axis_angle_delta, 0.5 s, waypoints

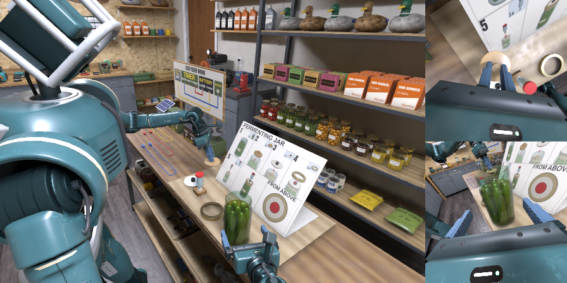R 449 -117 125, 11 98 -17, 99 -11 0, 110. L 479 316 135, 32 -14 -94, -43 -91 -1, 19. Camera 214 -573 663, 26 86 -44, 96 -29 1

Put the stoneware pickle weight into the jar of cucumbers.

right position: 0.0 0.0 0.0
left position: 0.0 -19.5 6.1; rotation: 0.01 0.02 -1.00 17.6; gripper: 0.0
